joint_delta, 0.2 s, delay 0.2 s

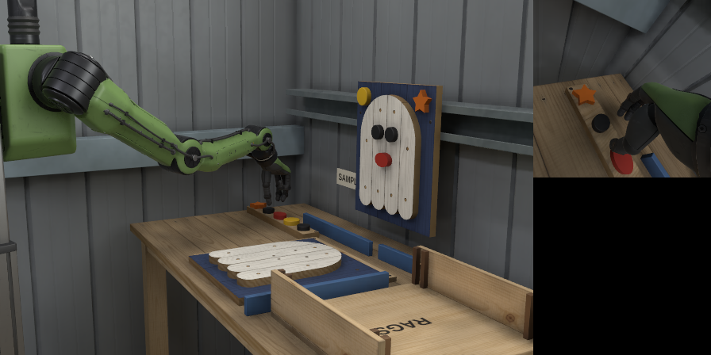R joints 52 -5 46 -61 -8, 742 -88 67, 1 -2 -100, 98 18 0, 42, tips 15 18 124, 23 75 125, 6 76 125, -10 40 66. Torso joints 739. Base. Camera -589 -1372 486, 70 69 -19, 70 -71 0

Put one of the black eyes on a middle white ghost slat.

R529480437528506501t500500500i500500500m500500500r500500499 B500500500
